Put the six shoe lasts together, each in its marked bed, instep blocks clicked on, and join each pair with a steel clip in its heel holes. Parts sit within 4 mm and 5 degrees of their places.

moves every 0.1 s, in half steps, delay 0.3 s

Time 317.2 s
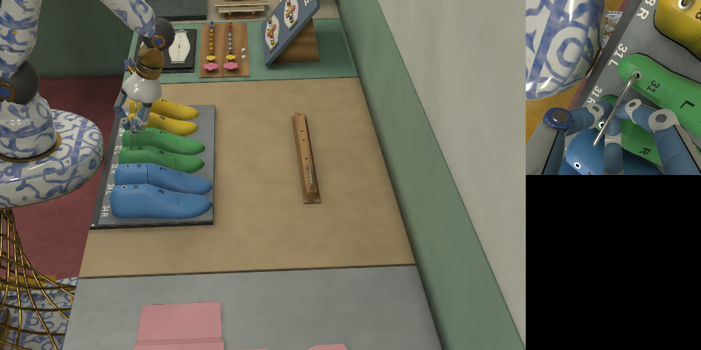C534 R422743658466594501594534504001t500490646i507503646m494503647e387627649

R498506499t500502499i498499498m504499498
R504504501i498499499
R506502500
R508500501
R506498500m503499499
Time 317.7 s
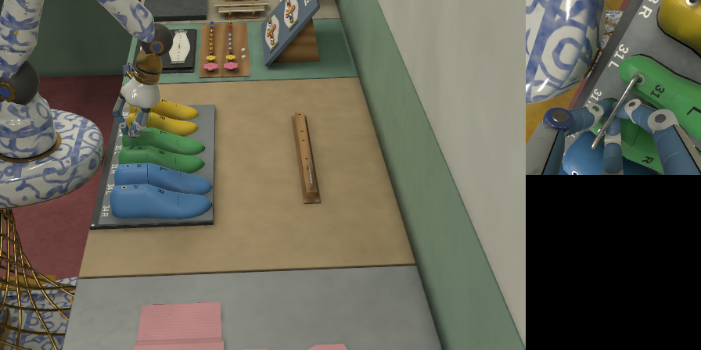C534 R421746658466594501594534504001t500490646i507503647m494503647e389628648

hold
hold
hold
R496500499
R492500499
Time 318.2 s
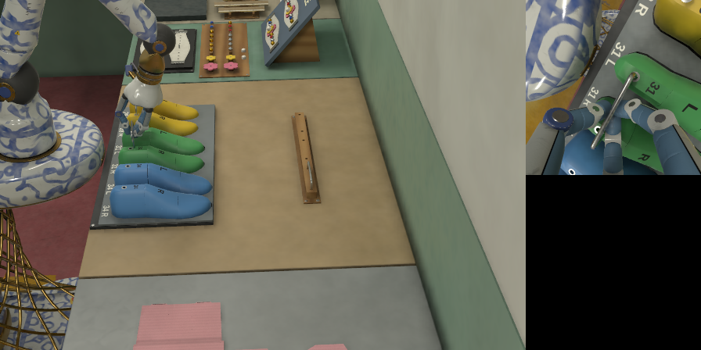C534 R423746658466594501594534504001t500490646i507503647m494503647e390628648

R492500499
R494500500
R494500500
R494498500
R494498500
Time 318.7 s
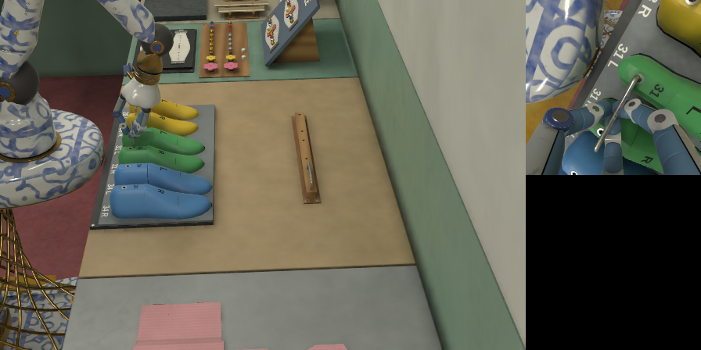C534 R422746658466594501594534504001t500490646i507503647m494503647e389628648

hold
R498500499
R498500499
hold
hold
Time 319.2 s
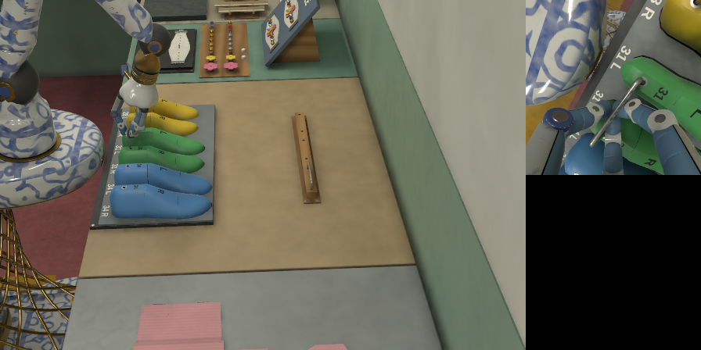C534 R420746658466594501594534504001t500490646i507503647m494503647e388628649

R504500499
R506502500
R506506500
R504506501
R502506501
R500506500
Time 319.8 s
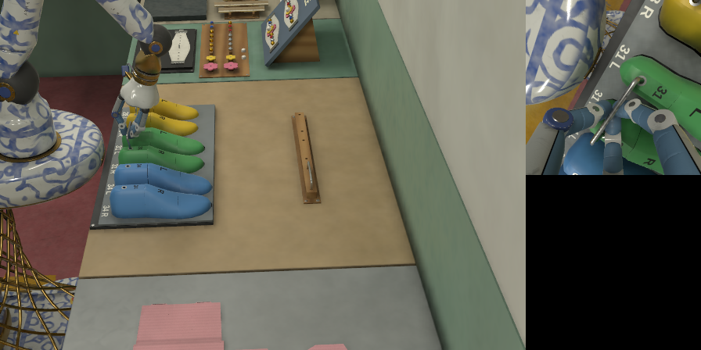C534 R421747658466594501594534504001t500490646i507503647m494503647e388628648

R496506499
R496506499
hold
R498500499i497500499
hold
